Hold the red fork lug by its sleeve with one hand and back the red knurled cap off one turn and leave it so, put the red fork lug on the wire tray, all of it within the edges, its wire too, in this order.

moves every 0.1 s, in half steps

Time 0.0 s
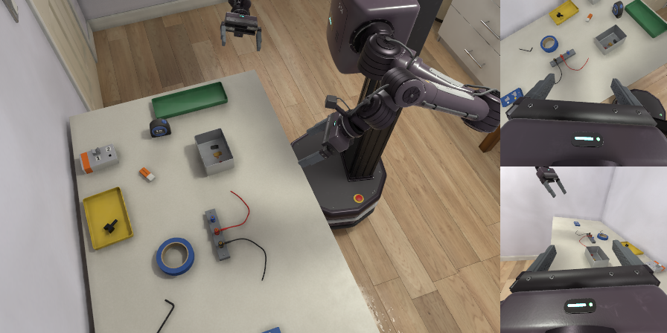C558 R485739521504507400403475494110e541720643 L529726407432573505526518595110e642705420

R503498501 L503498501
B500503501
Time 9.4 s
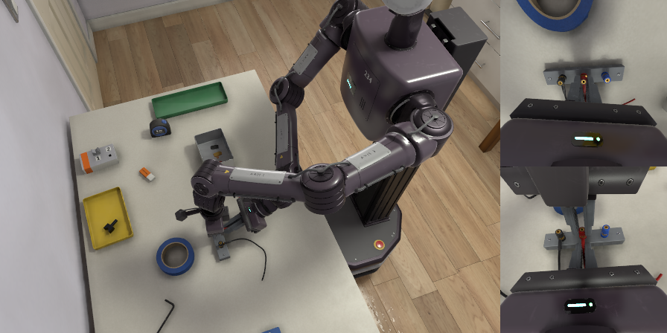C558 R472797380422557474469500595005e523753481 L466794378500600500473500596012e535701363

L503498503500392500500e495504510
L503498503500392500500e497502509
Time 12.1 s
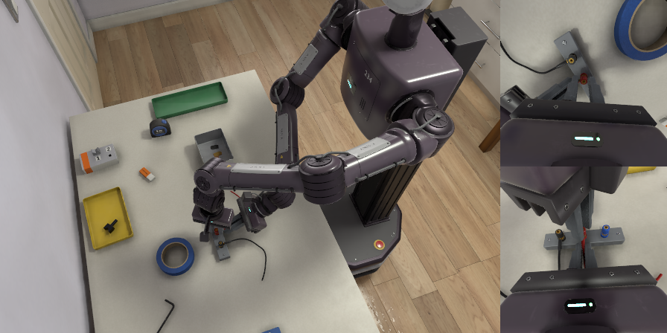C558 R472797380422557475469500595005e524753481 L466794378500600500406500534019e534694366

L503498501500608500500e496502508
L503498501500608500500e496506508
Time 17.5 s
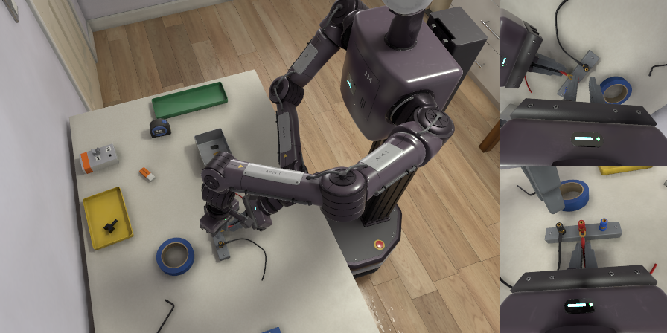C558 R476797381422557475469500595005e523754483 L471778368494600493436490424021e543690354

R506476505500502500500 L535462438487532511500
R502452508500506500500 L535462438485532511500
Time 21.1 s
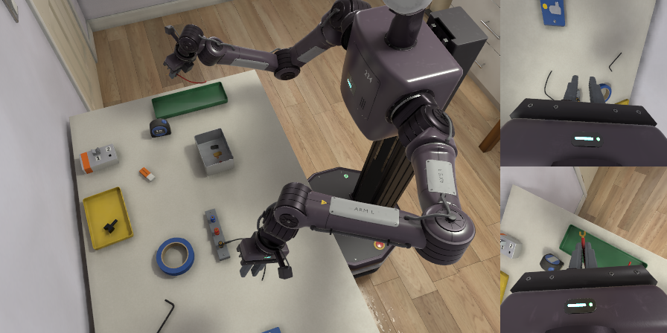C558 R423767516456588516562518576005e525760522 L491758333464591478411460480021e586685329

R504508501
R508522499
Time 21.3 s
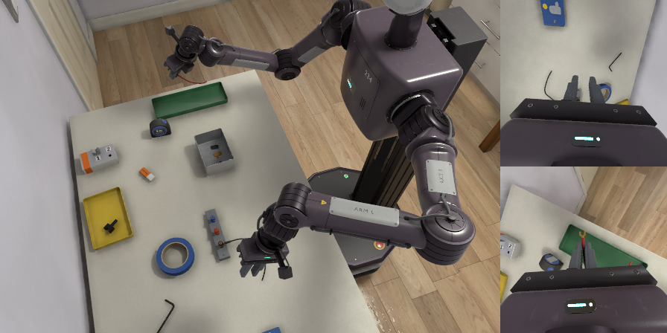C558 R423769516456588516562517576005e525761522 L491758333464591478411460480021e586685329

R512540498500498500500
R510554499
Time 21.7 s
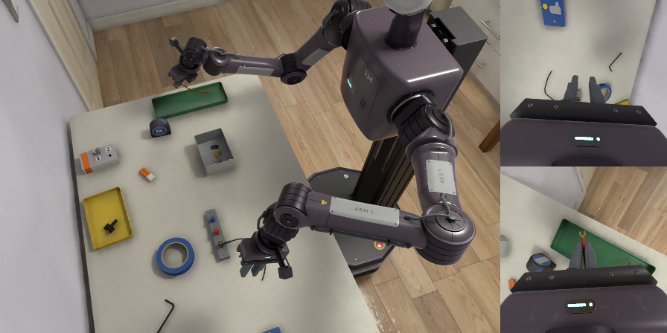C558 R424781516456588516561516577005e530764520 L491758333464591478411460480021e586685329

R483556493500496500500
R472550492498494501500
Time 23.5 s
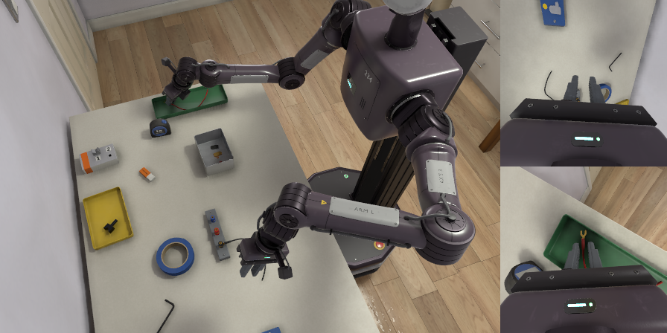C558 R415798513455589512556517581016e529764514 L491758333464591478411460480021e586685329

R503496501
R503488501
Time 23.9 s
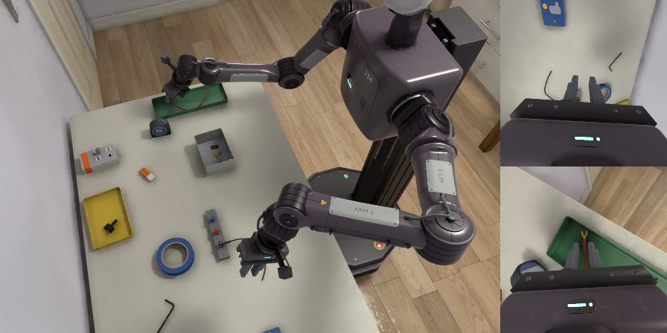C558 R415794513455589512556517581016e528764514 L491758333464591478411460480021e586685329

R513434500
R530428501
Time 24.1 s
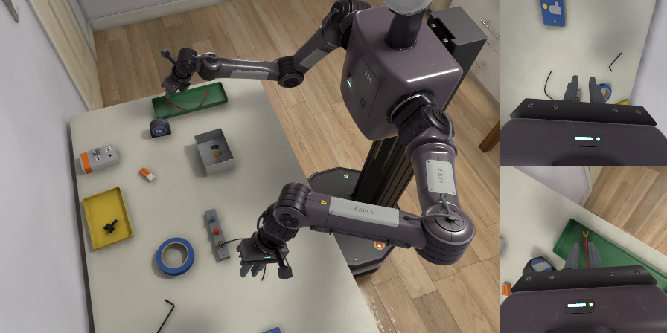C558 R417786513455588512556517581016e528763515 L490758333464591478411460480021e586685329

R546430500
R554436499
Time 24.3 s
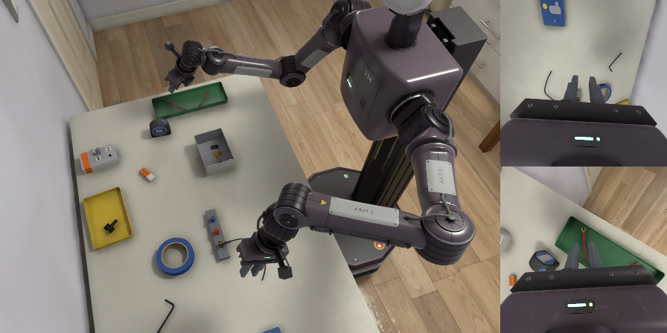C558 R422779512455588512556517581016e530764517 L491758333464591478411460480021e586685329

R552442500
R540458500
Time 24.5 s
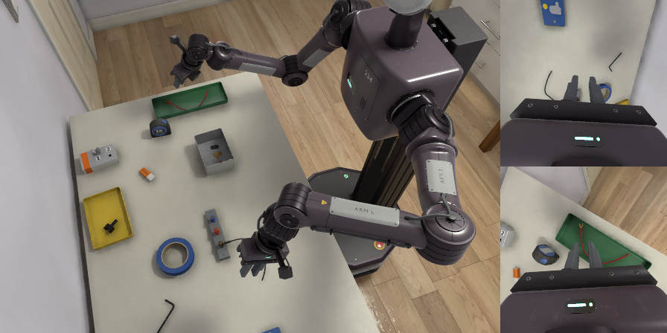C558 R428773512455588512556517581016e532765519 L491757333464591478411460480021e586685329

R525476500
R513488500
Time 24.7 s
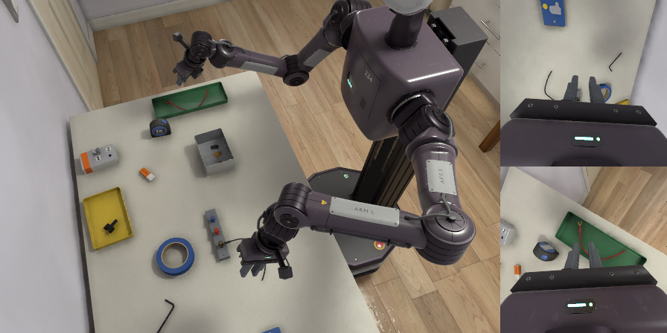C558 R430771512455588512556517581016e533766519 L491758333464591478411460480021e586685329

hold
hold
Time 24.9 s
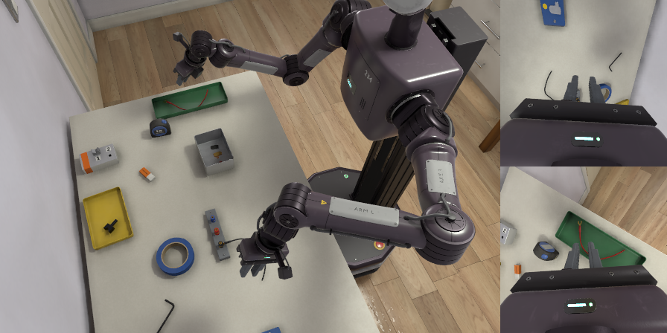C558 R430771512455589512556517581016e533766520 L490758333464591478411460480021e586685329

hold
hold
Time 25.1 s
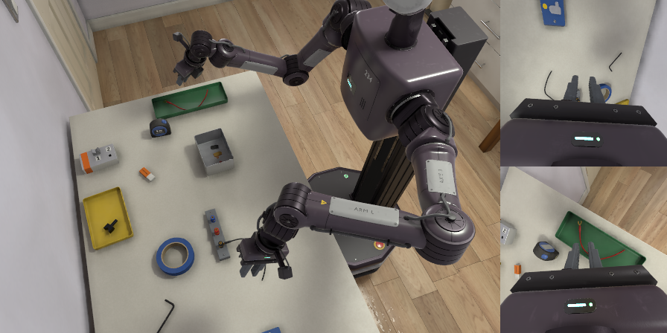C558 R430771512455589512556517581016e533766520 L491758333464591478411460480021e586685329

hold
hold
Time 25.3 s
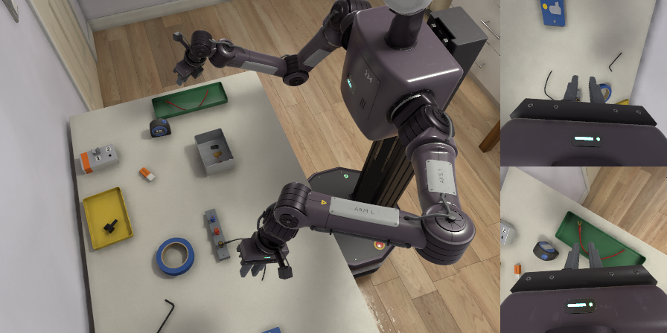C558 R430771512455589512556517581016e533766520 L491758333464591478411460480021e586685329

hold
hold
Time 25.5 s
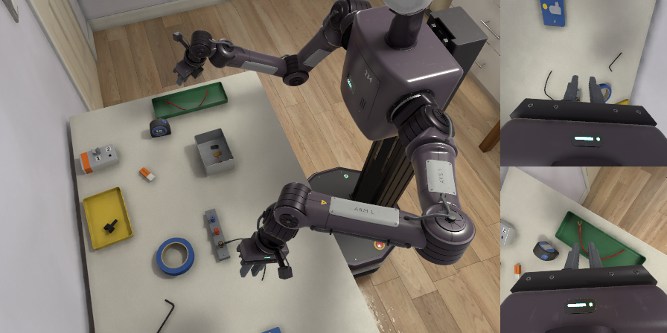C558 R430771512455589512556517581016e533766520 L491758333464591478411460480021e586685329

done
